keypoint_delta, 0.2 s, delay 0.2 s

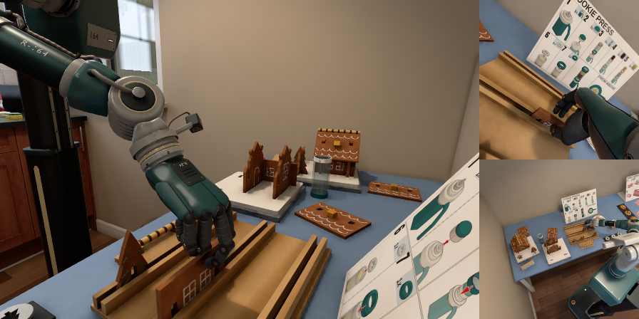R -47 225 333, 0 100 0, 85 0 -52, 20, tips 15 29 124, 23 64 125, 6 65 125, -10 40 66, -21 39 60. Base. Camera 308, 0 25 97, 100 -2 0

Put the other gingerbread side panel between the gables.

R500506501504501497496501502t500502500i500498500m500498500r500500500l501500500 B500500500
